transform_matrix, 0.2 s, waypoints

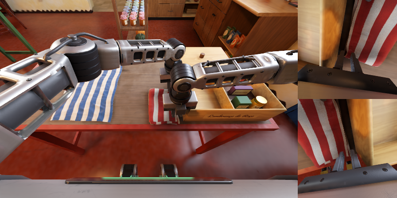R 333 -119 840, 0 -14 -99, 1 -99 14, 20. L 473 -116 840, 0 -14 -99, 0 99 -14, 20. Base. Head 0 54. Camera 113 0 1256, 58 0 -81, 0 -100 0
right matrix: 1.000 0.005 0.003 0.333 0.005 -0.991 -0.137 -0.119 0.002 0.137 -0.991 0.840; gripper: 0.020
left matrix: -1.000 0.001 -0.002 0.473 0.001 0.990 -0.139 -0.116 0.002 -0.139 -0.990 0.840; gripper: 0.020
base: 0.000 0.000 0.000
head: 0.000 0.948

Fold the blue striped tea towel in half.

right matrix: 1.000 0.005 0.002 0.333 0.005 -0.990 -0.138 -0.117 0.002 0.138 -0.990 0.855
left matrix: -1.000 0.000 -0.003 0.473 0.000 0.990 -0.140 -0.114 0.003 -0.140 -0.990 0.855
head: 0.001 0.946
